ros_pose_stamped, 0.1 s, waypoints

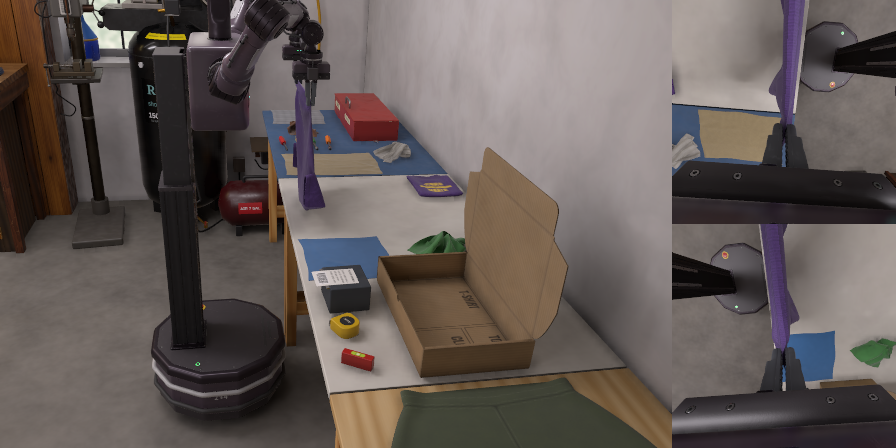R 322 -158 423, 0 0 -100, 100 -1 0, 4. L 322 144 423, 1 -1 -100, -100 1 -1, 4. Base. Camera 45 -2005 902, 18 88 -43, 98 -18 4
right_pose: {position: {x: 0.3220, y: -0.1579, z: 0.4232}, orientation: {x: -0.711, y: -0.704, z: 0.002, w: 0.001}}
right_gripper: {position: 0.0038}
left_pose: {position: {x: 0.3223, y: 0.1438, z: 0.4233}, orientation: {x: -0.703, y: 0.711, z: -0.004, w: 0.000}}
left_gripper: {position: 0.0039}
base: {forward: 0.0000, left: 0.0000, turn_left: 0.000}

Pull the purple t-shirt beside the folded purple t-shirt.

right_pose: {position: {x: 0.3199, y: -0.1577, z: 0.4314}, orientation: {x: -0.709, y: -0.705, z: -0.002, w: 0.000}}
right_gripper: {position: 0.0017}
left_pose: {position: {x: 0.3205, y: 0.1437, z: 0.4312}, orientation: {x: -0.706, y: 0.708, z: 0.000, w: -0.004}}
left_gripper: {position: 0.0023}
base: {forward: -0.0001, left: 0.0001, turn_left: 0.000}
